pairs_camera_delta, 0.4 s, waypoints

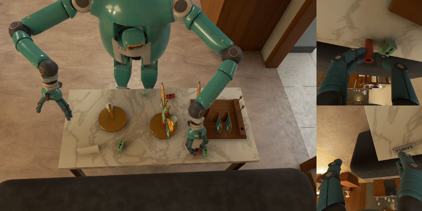R -487 36 1151, -15 80 58, 98 19 -2, 126, tips 0 -75 146, 12 74 147, -12 74 147. L 189 217 1207, 9 83 55, 95 -24 19, 17, tips 0 17 145, 12 -16 147, -12 -17 146. Base. Camera 1193, 6 -50 -86

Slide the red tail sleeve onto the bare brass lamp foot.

R: position x=+0 y=+0 z=+0 | L: position x=+0 y=-15 z=-21 grip=-16 thumb thumb_x=+0 thumb_y=-8 thumb_z=-3 index index_x=+0 index_y=+6 index_z=-2 middle middle_x=+0 middle_y=+6 middle_z=-2 | base forward=+0 left=+0 turn_left=+0.0
